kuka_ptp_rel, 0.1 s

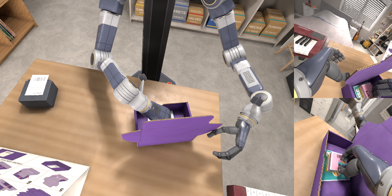R joints 20 40 -44 80 60 -77 -46, 519 -18 823, 5 13 -99, 28 95 14, 22, tips 16 29 123, 21 66 125, 4 67 125, -13 67 122, -27 70 109. L joints 43 45 -49 67 86 -52 13, 642 164 890, 8 -88 -48, -100 -9 0, 50, tips 15 -15 124, 21 -79 125, 4 -79 125, -13 -80 122, -28 -82 109. Torso joints 517. Base. Camera 786 -120 1475, -50 6 -86, 3 100 5

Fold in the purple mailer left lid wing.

R: PTP_REL {A1 0.01, A2 -0.06, A3 -0.02, A4 0.03, A5 -0.03, A6 0.02, A7 -0.01}
R: GRIP(27.9)
L: PTP_REL {A1 0.61, A2 -0.53, A3 -0.21, A4 0.99, A5 -0.43, A6 -0.18, A7 0.39}
